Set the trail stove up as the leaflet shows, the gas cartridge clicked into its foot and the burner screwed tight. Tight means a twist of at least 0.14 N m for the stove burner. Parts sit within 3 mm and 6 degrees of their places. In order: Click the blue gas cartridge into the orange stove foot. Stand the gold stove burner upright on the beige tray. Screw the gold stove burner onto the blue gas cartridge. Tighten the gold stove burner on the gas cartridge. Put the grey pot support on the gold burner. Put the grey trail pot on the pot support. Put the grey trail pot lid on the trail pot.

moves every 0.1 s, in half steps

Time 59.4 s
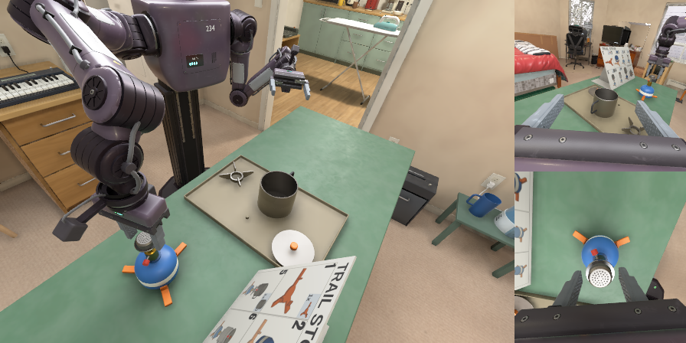C542 R452604314500600500405500532055e410519375 L535577440503514401400494497110e488621528

R500496503500392500500
R499498501500394500500e507504499
R500498503500392500500e501506499
R498500504500392500500e503506497
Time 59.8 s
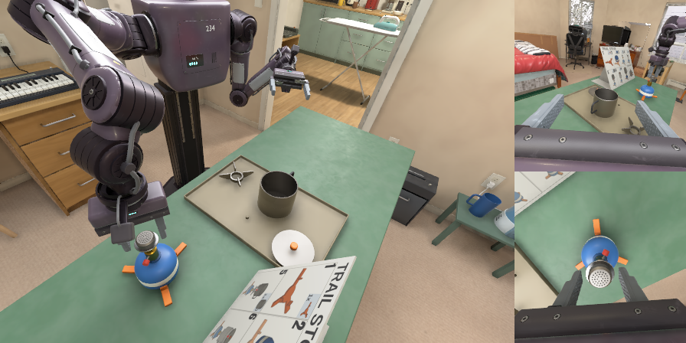C542 R452604314500600500417500444055e409520375 L535577440503514401400494497110e488621528

R500498503500394500500e507504499
R500498503500392500500
R500498503500400500500e508500500
R501496504500438500500
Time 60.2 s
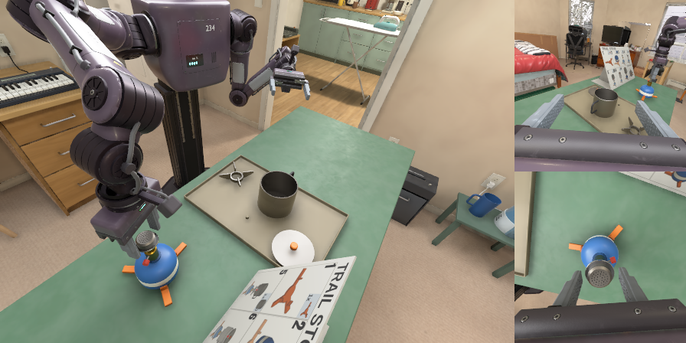C542 R452604314500600500474500404055e409519375 L534577440503514401400494497110e487621528

R498498504500478500500
hold
hold
R500498503500502500460
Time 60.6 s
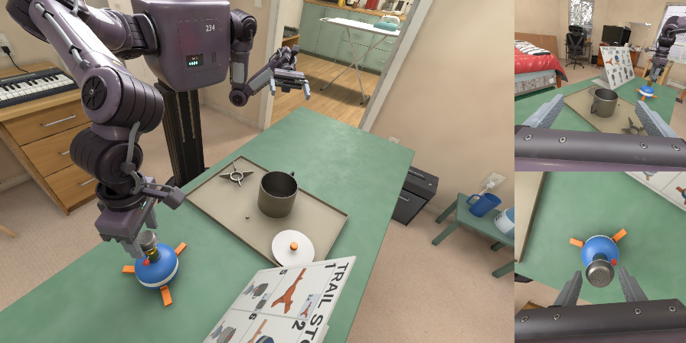C542 R452604314500600500492500400055e409519375 L534577440503514401400494497110e487621528

R500498503500500500460
R500498503500500500460
hold
hold
